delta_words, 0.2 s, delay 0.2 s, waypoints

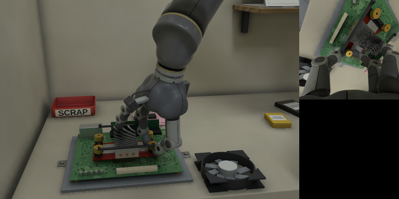R 6 337 645, -18 96 22, -60 -29 75, 19, tips 0 -23 175, 30 94 176, 0 20 178, -30 98 175. Base. Camera 398, 0 34 94, 100 0 0

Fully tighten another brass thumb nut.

R up 1 away 1 ccw 27 open 6t500497500i500500501m500503500r500499500 B500500500
